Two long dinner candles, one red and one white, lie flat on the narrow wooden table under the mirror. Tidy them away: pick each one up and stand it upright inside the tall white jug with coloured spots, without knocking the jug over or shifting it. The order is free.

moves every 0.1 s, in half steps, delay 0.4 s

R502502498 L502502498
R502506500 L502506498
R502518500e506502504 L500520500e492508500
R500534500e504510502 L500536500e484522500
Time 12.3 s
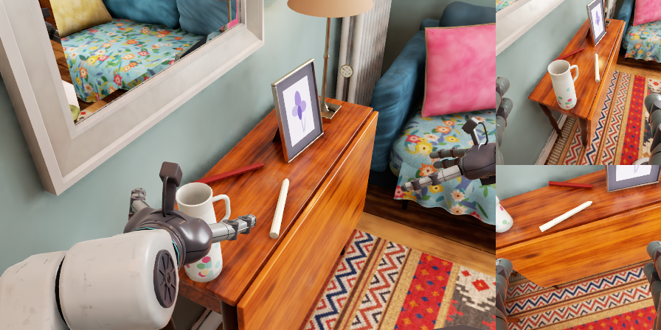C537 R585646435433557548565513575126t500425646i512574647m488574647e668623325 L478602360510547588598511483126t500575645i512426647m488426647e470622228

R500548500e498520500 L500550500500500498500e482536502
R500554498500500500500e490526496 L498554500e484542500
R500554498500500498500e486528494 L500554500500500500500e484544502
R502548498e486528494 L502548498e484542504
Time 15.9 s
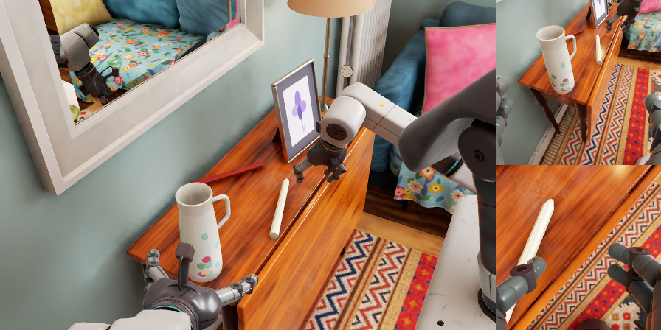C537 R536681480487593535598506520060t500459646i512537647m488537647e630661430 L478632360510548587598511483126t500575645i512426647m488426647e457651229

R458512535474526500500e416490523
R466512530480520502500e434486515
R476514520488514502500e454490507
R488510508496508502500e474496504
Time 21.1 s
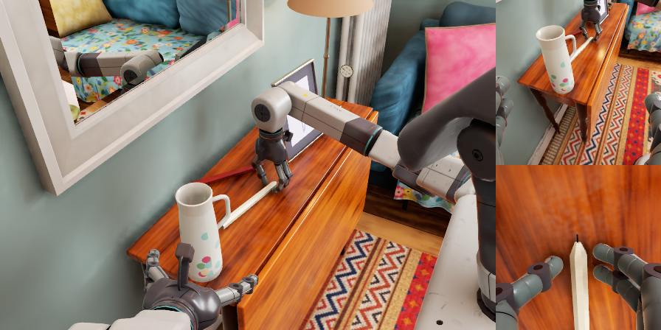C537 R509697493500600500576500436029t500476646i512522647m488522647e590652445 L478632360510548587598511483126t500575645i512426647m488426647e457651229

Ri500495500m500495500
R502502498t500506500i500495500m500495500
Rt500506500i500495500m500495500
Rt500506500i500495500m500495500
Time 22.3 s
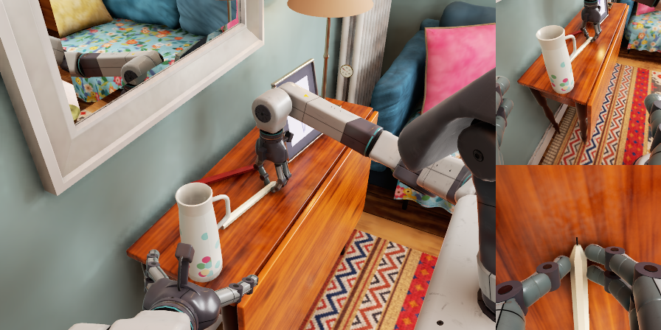C537 R509698493500600500577500436012t500485645i512514646m488514646e590652445 L478632360510548587598511483126t500575645i512426647m488426647e457651229

R500458496502498500500
R496426488508486496500
R490402478514472490500e490450522
R486388468522458486500e492430528
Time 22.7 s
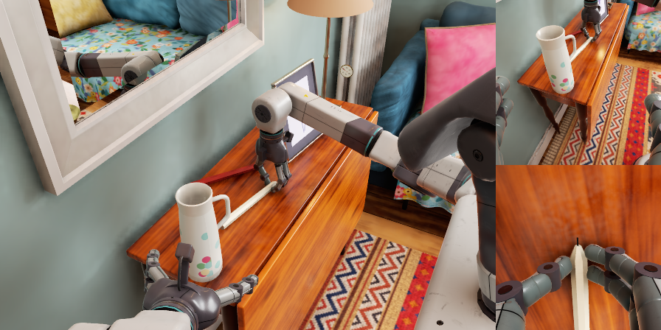C537 R509698493500600500577500436011t500486645i512514646m488514646e590652445 L478632360510548587598511483126t500575645i512426647m488426647e457651229

R485388458526452484500e496428524
R483396452528450488500e496434518
R481404450530446490500e498444514
R481414448530446494500
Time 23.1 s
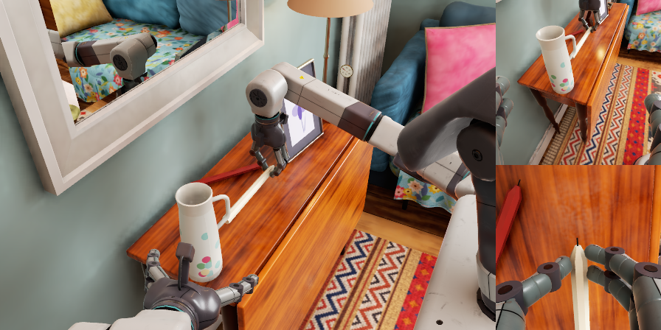C537 R508680491505600508585501448011t500486645i512514646m488514646e590646448 L478632360510548587598511483126t500575645i512426647m488426647e457651229

R481418446532446496500
R483422448532448500500
R481424444532448504500
R483428444530448508500
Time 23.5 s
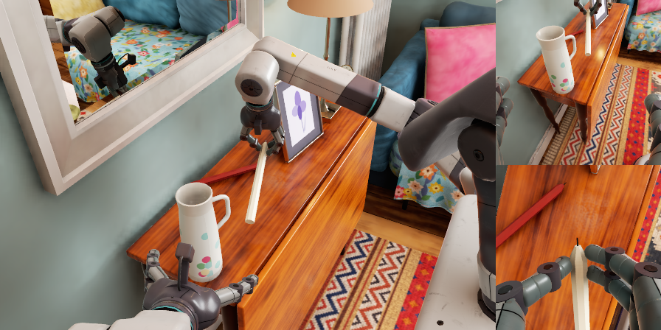C537 R504658481505594533599500486011t500486645i512514646m488514646e591632452 L478632360510548587598511483126t500575645i512426647m488426647e457651229

R481430444530446510500
R481434446528448512500
R481432444528446516500
R481434444526448520500
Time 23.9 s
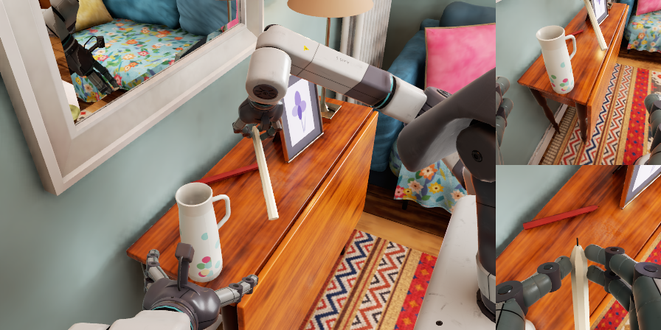C537 R499640470485583554597500526011t500486645i512514646m488514646e594626453 L478632360510548587598511483126t500575645i512426647m488426647e457651229

R481436442524448522500
R479436442522448524500
R477432440520446528500
R475432438516446528500
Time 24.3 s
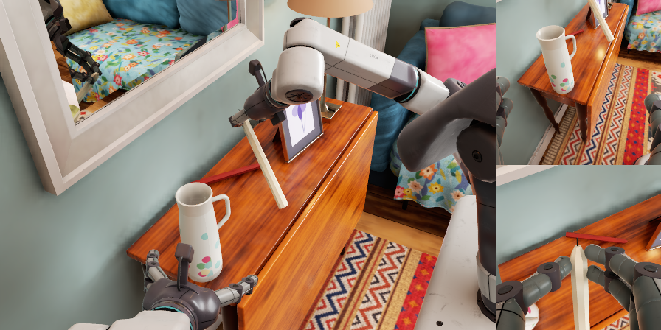C537 R494625458454567558578500562011t500486645i512514646m488514646e602622453 L478632360510548587598511483126t500575645i512426647m488426647e457651229

R475430436512446530500
R473428432508448530500
R471426432506452530500
R473438440504462524500
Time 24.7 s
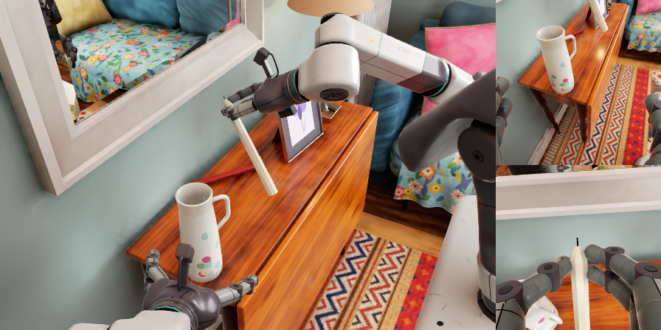C537 R488610444422546543548499588011t500486645i512514646m488514646e614618451 L478632360510548587598511483126t500575645i512426647m488426647e457651229

R477448452502470518500
R484464466500480512500
R490476476500488510500
R496490486500494506500
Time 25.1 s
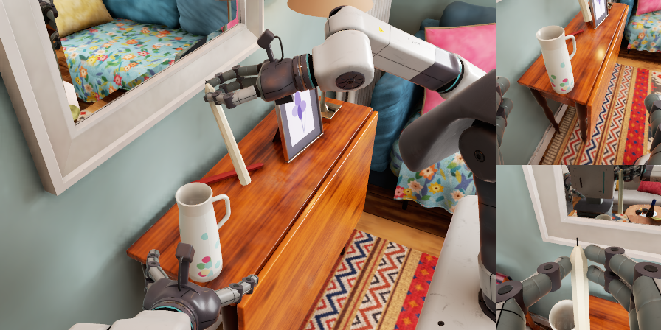C537 R481594429404526513513500599011t500486645i512514646m488514646e619617450 L478632360510548587598511483126t500575645i512426647m488426647e457651229

R500498494
hold
hold
hold
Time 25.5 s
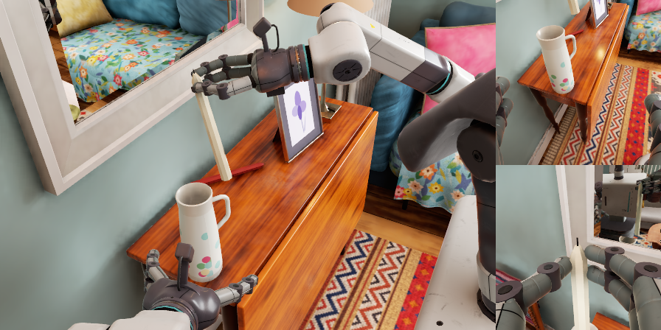C537 R478586422402517501500500600011t500486645i512514646m488514646e614619451 L478632360510548587598511483126t500575645i512426647m488426647e457651229

hold
hold
R502502498t500522489m500481491
hold
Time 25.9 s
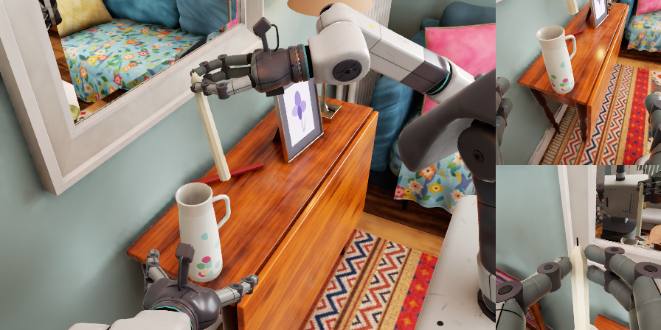C537 R478586422401517500500500600011t500486645i512514646m488514646e614619451 L478632360510548587598511483126t500575645i512426647m488426647e457651229

hold
R490502498500500506500
R476502498500500512500
R468510500500500518500
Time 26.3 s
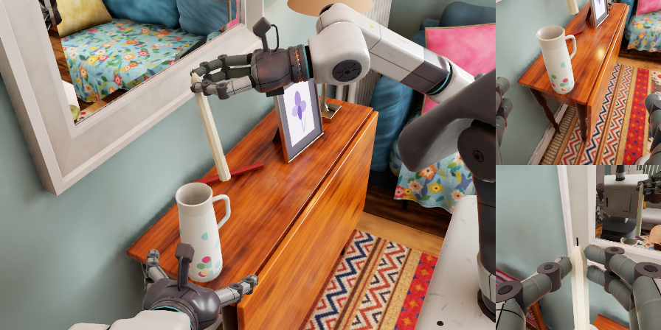C537 R478586422401517500500500600011t500486645i512514646m488514646e614619451 L478632360510548587598511483126t500575645i512426647m488426647e457651229

R470520500500500522500
R482534498502500518500
R494546496502500510500
R500556498
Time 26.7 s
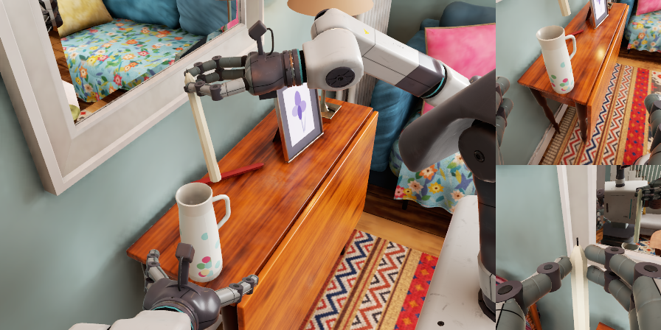C537 R474586422401511500500500600011t500486645i512514646m488514646e612621452 L478632360510548587598511483126t500575645i512426647m488426647e457651229

R502562496
R502576494
R500586494
R500596492
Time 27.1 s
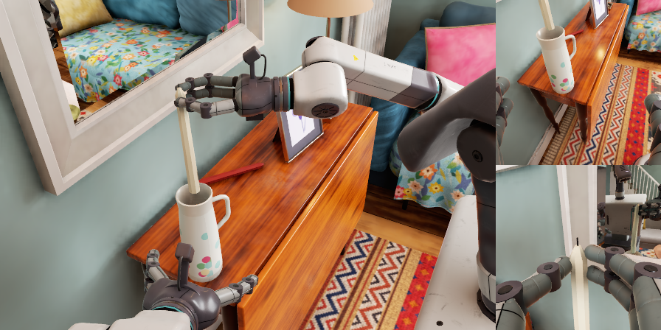C537 R470594423400500500500500600011t500486645i512514646m488514646e613624451 L478632360510548587598511483126t500575645i512426647m488426647e457651229

R502596490
R504594488
R504592488e502570482
R502580492e502582476
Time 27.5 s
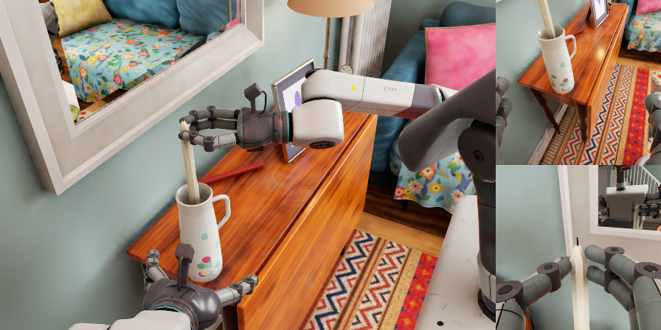C537 R470612422400500500500500600011t500486645i512514646m488514646e617626450 L478632360510548587598511483126t500575645i512426647m488426647e457651229

R502566498e502568476
R502548498e500544482
R502532498e500528488
R502516498e498512496
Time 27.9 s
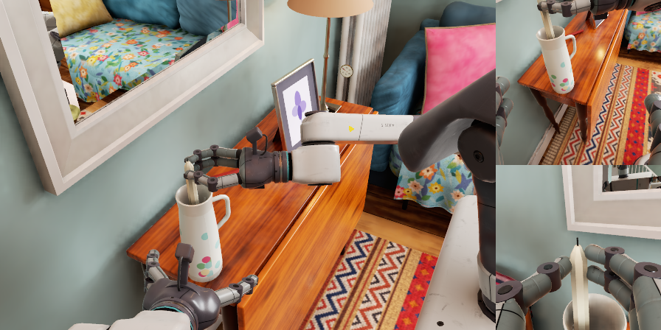C537 R470632420400500500500500600011t500486645i512514646m488514646e619636447 L478632360510548587598511483126t500575645i512426647m488426647e457651229

Re496502502
hold
hold
hold
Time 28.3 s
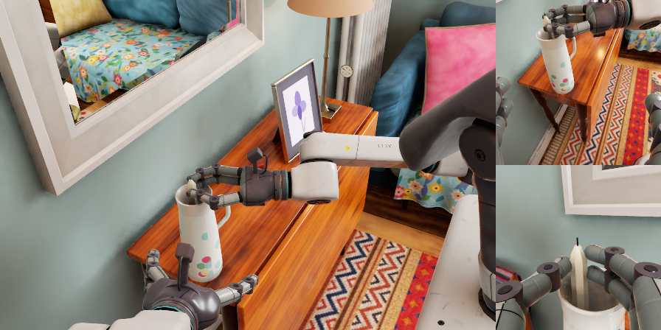C537 R470641420400500500500500600011t500486645i512514646m488514646e621648442 L478632360510548587598511483126t500575645i512426647m488426647e458651229

hold
Rt500511495i500490496m500490496
Rt500501500i500499500m500499500
Rt500499500i500501500m500501500
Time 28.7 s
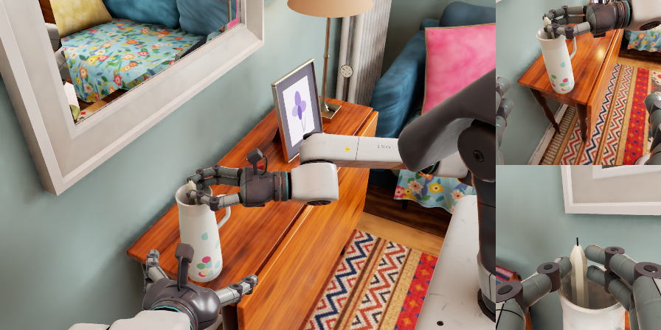C537 R470641420400501500500500600011t500486645i512514646m488514646e621648442 L478632360510548587598511483126t500575645i512426647m488426647e457651229

Rt500499500i500502500m500502500
Rt500499500i500502500m500502500
Rt500498500i500502500m500502500
Ri500502500
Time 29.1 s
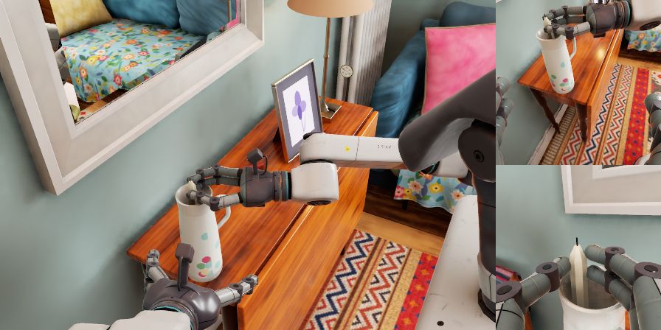C537 R470641420400501500500500600013t500484645i512515647m488515646e621648442 L478632360510548587598511483126t500575645i512426647m488426647e457651229

hold
Rt500498500m500501500
Ri500501500m500501500
Rm500501500
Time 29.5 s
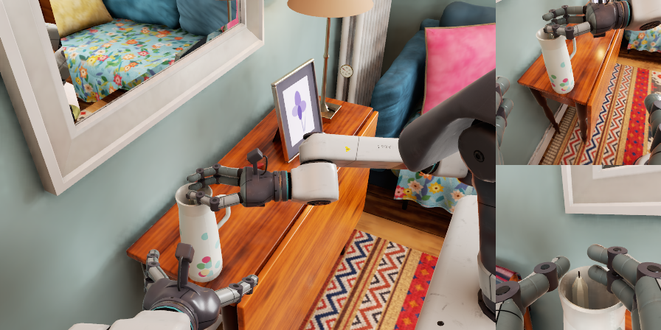C537 R470641420400501500500500600017t500483645i512517647m488517647e621648442 L478632360510548587598511483126t500575645i512426647m488426647e457651229

hold
hold
hold
hold
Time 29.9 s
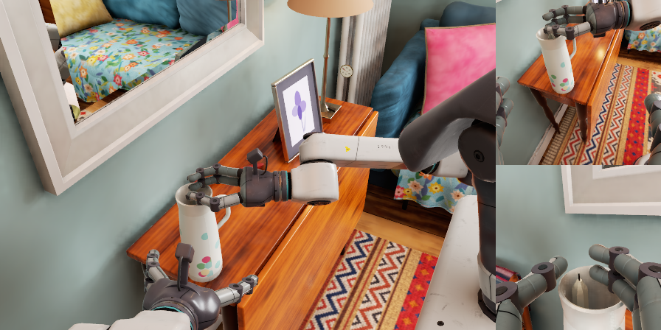C537 R470641420400501500500500600020t500481645i512518647m488518647e621648442 L478632360510548587598511483126t500575645i512426647m488426647e457651229

R520496502t500497500i500503500m500503500e516496496
R540494509e536486490
R552498525500506496500t500497500i500503500m500503500e550472491
R557500541498512494500t500499500i500501500m500501500e556474485
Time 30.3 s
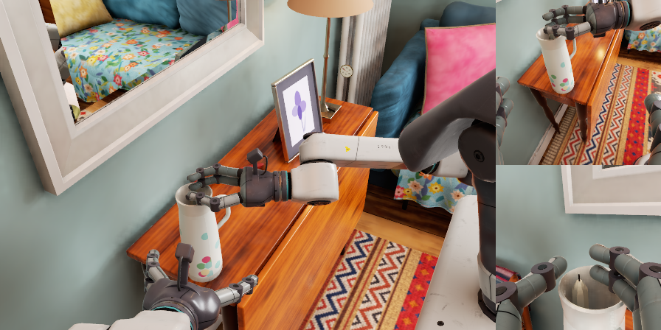C537 R470641420400501500500500600021t500480645i512519647m488519647e621648442 L478632360510548587598511483126t500575645i512426647m488426647e457651229

R553506555496528488500t500495500i500505500m500505500
R545514567494546476500t500490500i500510500m500511500
R537516574490558470500t500486500i500514500m500514500
R529518572488562470500
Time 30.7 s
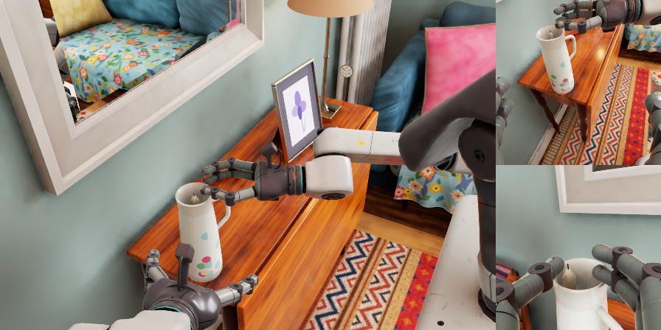C537 R479640425400503503503500600027t500477646i512521647m488521647e628645440 L478632360510548587598511483126t500575645i512426647m488426647e457651229

R521518566484562472500
R515516562480562474500
R513516560476564476500
R509518556474562480500e382504531
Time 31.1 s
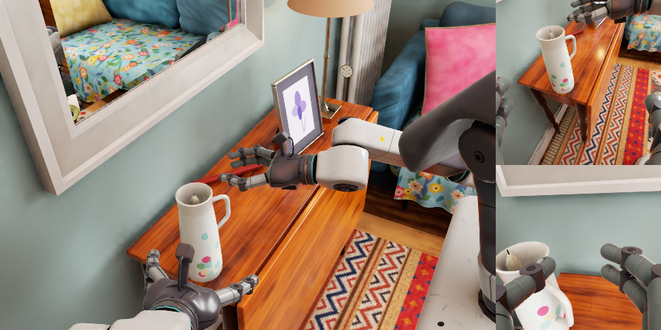C537 R488643440409521536537502593048t500467646i512532647m488532647e633654433 L478632360510548587598511483126t500575645i512426647m488426647e457652229

R505518556474562482500e390472539
R505518556472562484500e398458539
R505518556470560490500e406462529
R505522558468560492500e412468519
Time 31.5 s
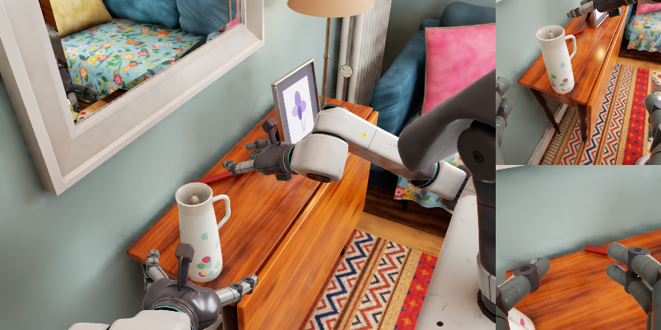C537 R492648455439544566575504566056t500463646i512536647m488536647e614663435 L478632360510548587598511483126t500575645i512426647m488426647e457652229

R503522556468558496500e422464513
R503522558468560500500e434448517
R503524560468560504500e450432521
R505526562470560508500e456432519
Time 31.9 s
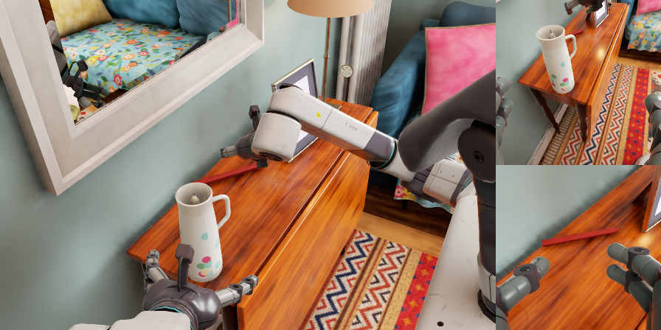C537 R493653469478564573597505525056t500463646i512536647m488536647e593656443 L478632360510548587598511483126t500575645i512426647m488426647e457651229

R505528564470560512500e460446511
R505532566470560516500e460456505
R503534566474558518500e464458504
R505538568476558522500e466458502
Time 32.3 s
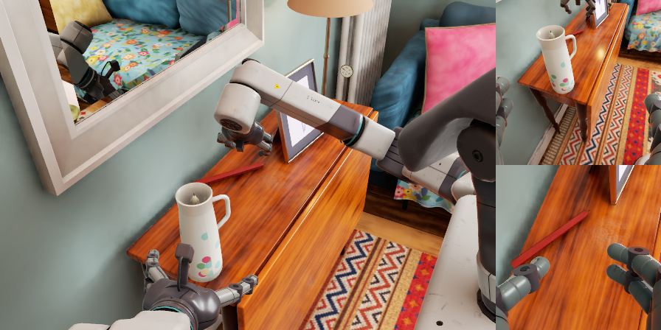C537 R494658482508581558597506478056t500463646i512536647m488536647e580645447 L478632360510548587598511483126t500575645i512426647m488426647e457651229

R505544566480556524500e470464500
R505548568484554524500e466472496
R505552558488544520500
R503554546494530516500
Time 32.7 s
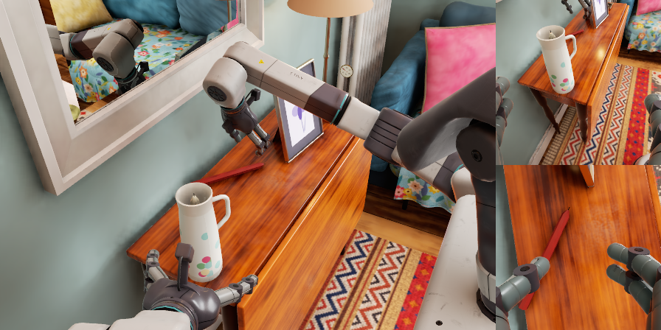C537 R495666496520593532576506436056t500463646i512536647m488536647e573635449 L478632360510548587598511483126t500575645i512426647m488426647e457651229

R504546528498516510500
R504536512
R502520502
R502508498
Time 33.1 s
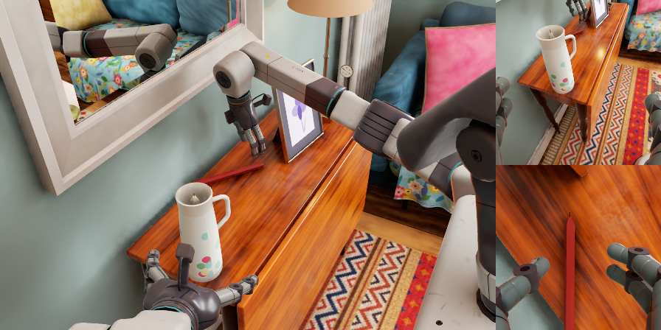C537 R496677509513598513546506411056t500463646i512536647m488536647e567629448 L478632360510548587598511483126t500575645i512426647m488426647e457651229

hold
hold
hold
hold
